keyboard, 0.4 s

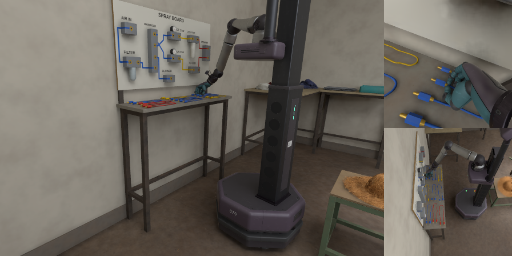R 56 221 1817, -25 92 -29, -76 0 65, 0, tips 18 36 105, 19 53 107, 6 43 69, -10 40 61, -21 40 55. Base. Camera 996, 0 25 97, 100 -2 0

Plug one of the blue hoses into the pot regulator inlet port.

> r24 thumb 0 -3 3 index 0 3 3 middle 0 0 -5 ring 0 0 -3 little -1 1 -3
